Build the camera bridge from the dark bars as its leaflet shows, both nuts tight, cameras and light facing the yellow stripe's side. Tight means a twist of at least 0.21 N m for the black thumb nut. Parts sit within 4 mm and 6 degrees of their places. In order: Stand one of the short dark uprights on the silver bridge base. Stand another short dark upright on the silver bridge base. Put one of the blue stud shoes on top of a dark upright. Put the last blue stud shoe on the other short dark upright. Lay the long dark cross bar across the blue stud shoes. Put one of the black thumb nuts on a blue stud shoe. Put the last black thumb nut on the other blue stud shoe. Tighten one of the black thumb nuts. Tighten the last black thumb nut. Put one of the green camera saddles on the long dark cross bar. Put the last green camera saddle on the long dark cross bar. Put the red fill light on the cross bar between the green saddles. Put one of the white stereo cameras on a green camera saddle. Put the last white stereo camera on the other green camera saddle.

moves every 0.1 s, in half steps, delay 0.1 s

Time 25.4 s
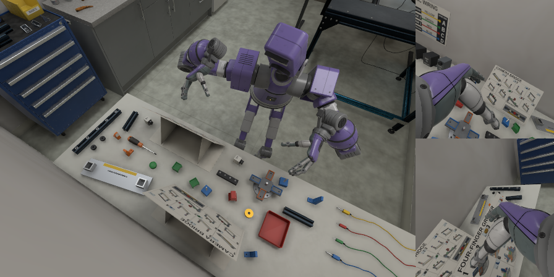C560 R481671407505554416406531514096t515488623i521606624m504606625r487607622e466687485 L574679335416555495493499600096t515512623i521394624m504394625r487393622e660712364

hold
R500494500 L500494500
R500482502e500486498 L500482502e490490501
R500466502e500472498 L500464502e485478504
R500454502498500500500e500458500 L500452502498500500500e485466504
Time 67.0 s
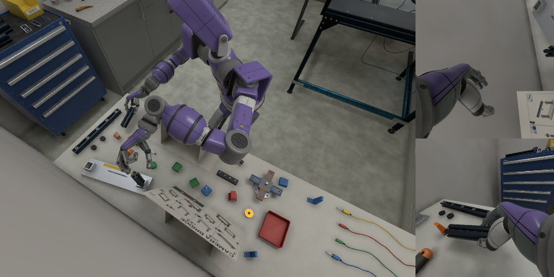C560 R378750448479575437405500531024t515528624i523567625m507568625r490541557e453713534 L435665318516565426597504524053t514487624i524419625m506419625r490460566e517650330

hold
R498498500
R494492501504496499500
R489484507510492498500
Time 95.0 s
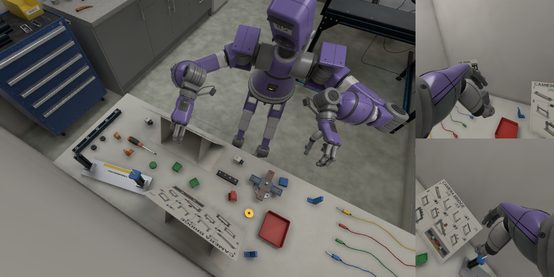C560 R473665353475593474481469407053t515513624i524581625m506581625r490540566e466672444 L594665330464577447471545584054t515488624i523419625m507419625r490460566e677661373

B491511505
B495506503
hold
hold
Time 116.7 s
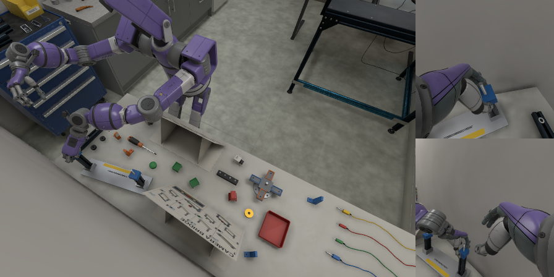C560 R314665394545576454489454412053t515513624i524581625m506581625r490540566e328681487 L337719359470595510530499595036t515478624i523428625m507427625r490457556e434671388

L500504498t502477494i499511498m499511497
L500508498
L500512498500502502500i499512498
L500512498
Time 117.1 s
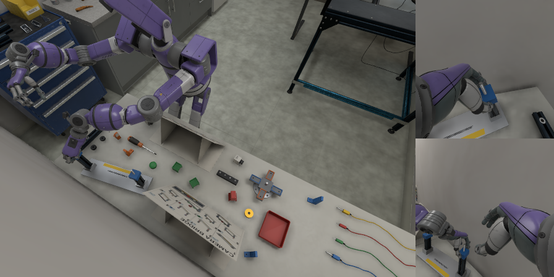C560 R314665394545576454489454412053t515513624i524581625m506581625r490540566e328681487 L337721358470595511531499595035t515478624i523428625m506428625r490457556e434672388

L501512498t502479495i499511498
L500512500
L500512500t502480495i499510498m500510497
L500510500t501481495m500509497
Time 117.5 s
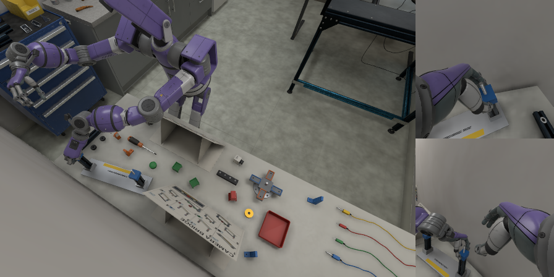C560 R314665394545576454489454412053t515513624i524581625m506581625r490540566e328681487 L337723358470595511531499595035t515478624i523428625m507428625r490457556e434673388

L500506500
Lt501481496i499509498m500509498
hold
hold
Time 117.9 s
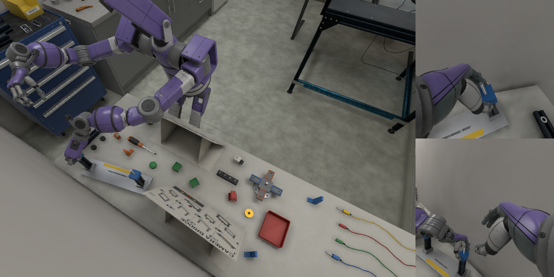C560 R314665394545576454489454412053t515513624i524581625m506581625r490540566e328681487 L337724358470595511531499595035t514478624i523428625m507428625r490457556e434673388

L500504500t502482496
L500510500m499508497
L500514500t502483496
L500516500i500508498
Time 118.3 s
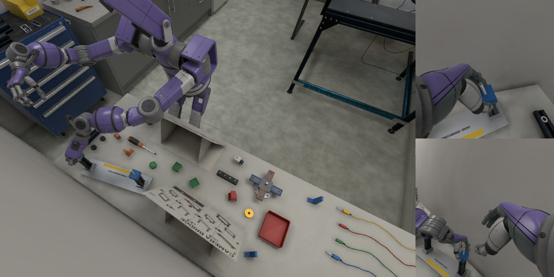C560 R314665394545576454489454412053t515513624i524581625m506581625r490540566e328681487 L337726358470595511530499595036t515479624i523428625m507428625r490457556e434674389

L500512500e499498502
L500512502t501480495i499509498m500509498
Lt502474493i499513498m500511497
Lt502469490i499515497m499514496
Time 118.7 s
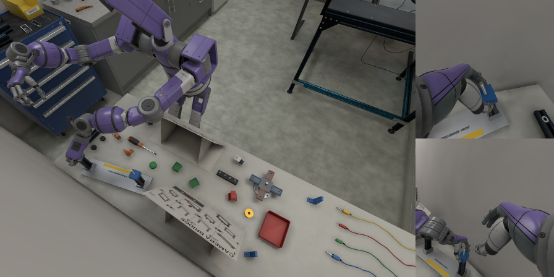C560 R314665394545577454489454412053t515513624i524581625m506581625r490540566e328681487 L337726358469595510531499595035t515478624i524428625m507428624r490457556e434674389

Lt502468489i499516496m499515495
Lt502469490m499514496
L500510500t502471491i498515496
L500506500t502472492i498514497m499513497
L500502500t501474493i498513497m499512497
L498494500t501476493i499512497m499511497
L498484500t501478494i499511498m500510497
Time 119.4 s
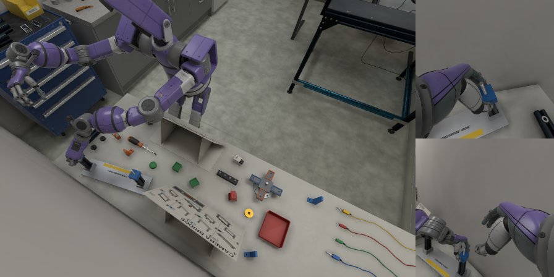C560 R314665394545576454489454412053t515513624i524581625m506581625r490540566e328681487 L337726358470595511530499595035t515478624i523428625m506428625r490457556e434674389

L500474502t501482496i499509499m500508498
L500472502t501486497i499507499m500506498
L500480500t501487497
L500490500i500507498
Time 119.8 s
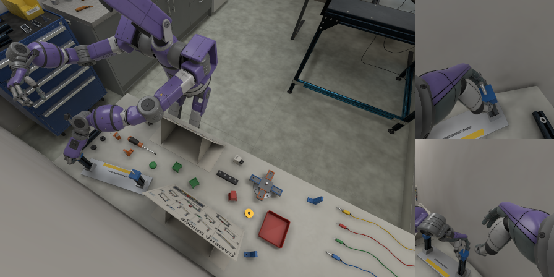C560 R314665394545576454489454412053t515513624i524581625m506581625r490540566e328681487 L337721358470595511530499595036t514478624i523428626m507427625r490457556e434671388

hold
Lt502484497i499508498m500508498
Lt502481495i499509498m500509497
Lt502479495i499510498m499510497
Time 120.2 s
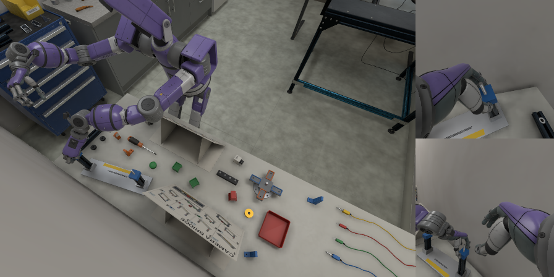C560 R314665394545576454489454412053t515513624i524581625m506581625r490540566e328681487 L337720358470595511531499595036t515479624i523428625m507428625r490457556e435671388

hold
Lt502479495
L501502498500502498500
L501506498
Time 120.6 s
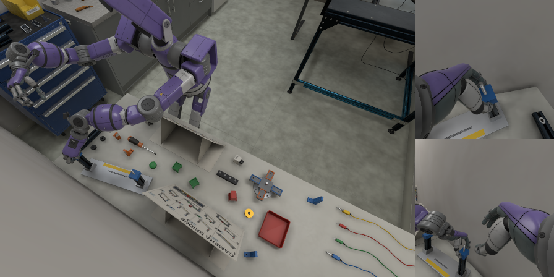C560 R314665394545576454489454412053t515513624i524581625m506581625r490540566e328681487 L337721358471595511531499595035t515478624i523428625m506428625r490457556e434671388

L502510500498502499500
L502512500
L502512500
L502512500
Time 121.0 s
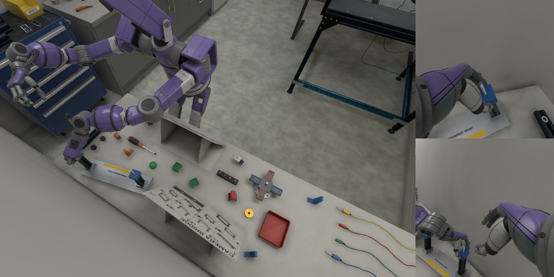C560 R314665394545576454489454412053t515513624i524581625m506581625r490540566e328681487 L338723358471595510532500595035t515478624i523428625m506428625r490457556e435672388

L500512500
L500510500
L500506500
hold
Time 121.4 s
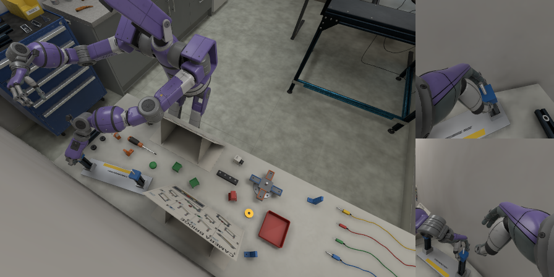C560 R314665394545576454489454412053t515513624i524581625m506581625r490540566e328681487 L338725358471595510532500595035t515478624i523428625m506428625r490457556e435673388

hold
L500504500
L500510500
L500514500
L500516500
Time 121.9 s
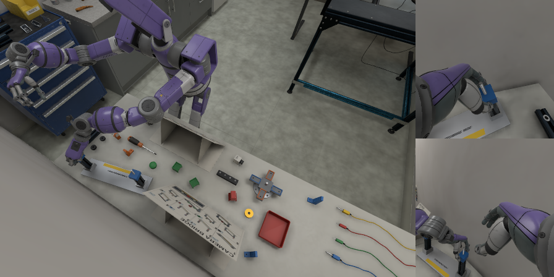C560 R314665394545576454489454412053t515513624i524581625m506581625r490540566e328681487 L338726358471595510532500595035t515478624i523428625m506428625r490457556e434674389

L502516500t501478494i499511498m500510497
L502516500500500498500t501475493i499513497m500511497
Lt502471491i498515496m499513496
L502516500t502470490m499514495
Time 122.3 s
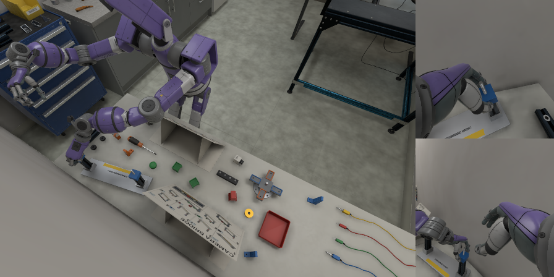C560 R314665394545576454489454412053t515513624i524581625m506581625r490540566e328681487 L337726358471595509532501595035t516478624i523428625m507428624r490457556e434674389

Lm499514496
hold
Lt501470491
L502512500
L502508500t501472492m499513496
L502500500t501473492i499514497m499512496
L502488500t500475493i499513498
L500480500
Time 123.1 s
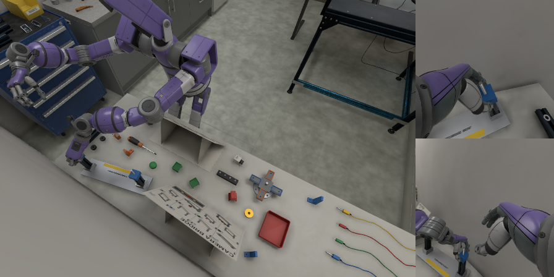C560 R314665394545576454489454412053t515513624i524581625m506581625r490540566e328681487 L338725358471595510532500595035t515478624i523428625m506428624r490457556e435674388

L500474500t500483496i500509498m500508498
L500480500t501484497i500508498m500507498
L500488500t501485497i500507498
L500496500
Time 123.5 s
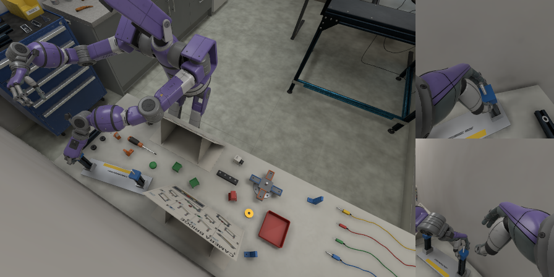C560 R314665394545576454489454412053t515513624i524581625m506581625r490540566e328681487 L338721358471595510532500595036t514479624i524428625m507428625r490457556e435672388

Lt502483496
Lt502481496i499508499m500508498
Lt502480495i499509498
Lt502479495i499510498m500509497
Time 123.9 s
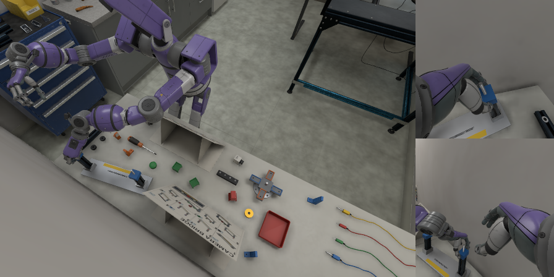C560 R314665394545576454489454412053t515513624i524581625m506581625r490540566e328681487 L338721358471595510532500595036t514478624i524428625m507427625r490457556e435672388

Lt502480495
L500500500502498500500
L498500500502496500500
L498502500502494500500
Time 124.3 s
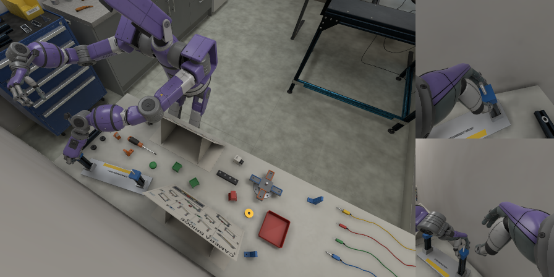C560 R314665394545576454489454412053t515513624i524581625m506581625r490540566e328681487 L338721358471595510531499595035t514478624i524428625m507428625r490457556e434672388

L498504500502496500500
L498506500502496500500
L498508500
L500510500
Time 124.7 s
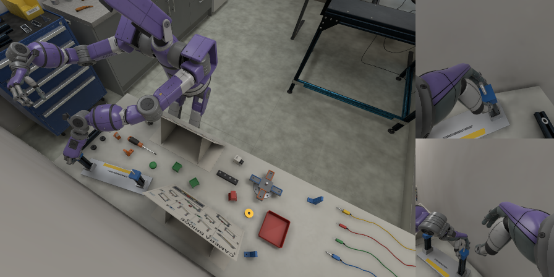C560 R314665394545576454489454412053t515513624i524581625m506581625r490540566e328681487 L337722358471595510528498596035t514478624i524428625m507428625r490457556e433672389

L500510498t503481496m499509498e498498500
L500506498
L500502500
hold
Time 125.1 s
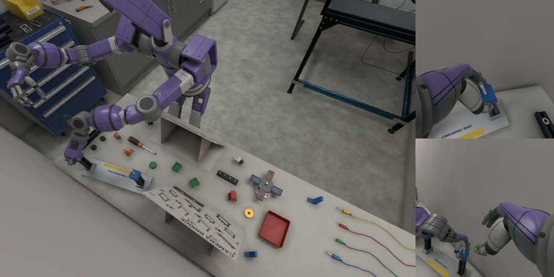C560 R314665394545576454489454412053t515513624i524581625m506581625r490540566e328681487 L337724358471595510528498596035t515479624i524428625m507428625r490457556e433672390

hold
Li499509498
Lt502482496
L500504500m499508498
L500510500
L500514500
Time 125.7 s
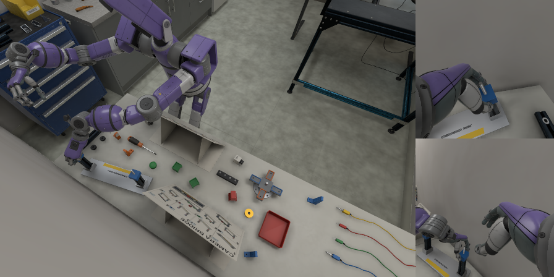C560 R314665394545576454489454412053t515513624i524581625m506581625r490540566e328681487 L337725358471595510528498596036t515479624i524428625m506428625r490457556e433673390

L500516500
L500512500
L500510500t502480495m500509497
L500510500502500500500t502477494i499511498m500510497
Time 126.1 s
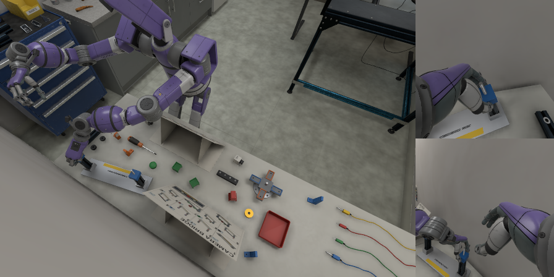C560 R314665394545577454489454412053t515513624i524581625m506581625r490540566e328681487 L337726358471595510528498596035t515479624i524428625m506428625r490457556e433673390

Lt503474493i498512498m500511497
Lt503472492i498513497m499512496
Lt503473492
Lt503474492i499512497
L500506500
Lt502480495i499509498m500508498
L500504500t500493499i500503499m500503499
Lt500501500i500499500m500499500
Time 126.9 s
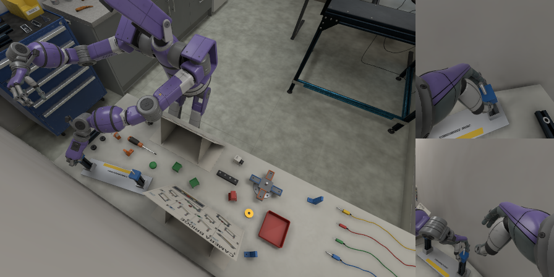C560 R314665394545576454489454412053t515513624i524581625m506581625r490540566e328681487 L337726358471595511528498596036t515479624i523428625m507428624r490457556e433673390

Lt500501500i500499500m500499500
Lt500501500i500498500m500498500
Lt500502500i500498500m500498500
Lt500506500i500495500m500494500r500501502
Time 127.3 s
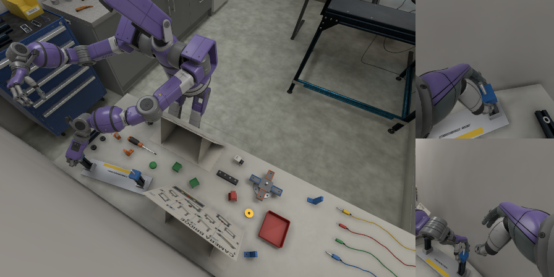C560 R314665394545576454489454412053t515513624i524581625m506581625r490540566e328681487 L337727358471595511528497596042t515482624i523425625m507425624r490457556e433674390

Li500495500r500501505
Lm500496501r500502506
Lt500501500r500502506
Lr500501505
